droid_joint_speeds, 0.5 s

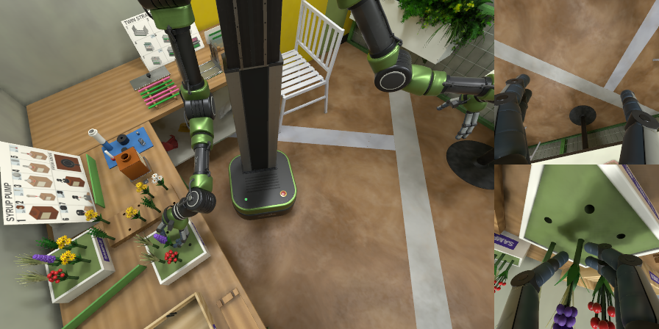R joints 4 2 82 -63 -79 -52, 536 -401 110, 42 -40 -81, 38 89 -24, 23, tips 0 -20 146, 12 20 147, -12 19 147. L joints 65 32 64 -38 -110 -74, 254 740 190, 0 0 -100, -100 0 0, 126, tips 0 75 145, 12 -74 147, -12 -74 147. Torso joints 799. Base. Camera 751 -83 942, -51 0 -86, 13 99 -8

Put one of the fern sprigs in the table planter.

[-0.12, -0.24, 0.37, 0.02, -0.53, 0.09, 0.82, 0.000, 0.000, 0.000, 0.000, 0.000, 0.000, 0.000, 0.000, 0.000, 0.00, 0.00, 0.00, 0.00, 0.00, 0.00, 0.00, 0.000, 0.000, 0.000, 0.000, 0.000, 0.000, 0.000, 0.000, 0.000, 0.000, 0.000, 0.000, 0.000]
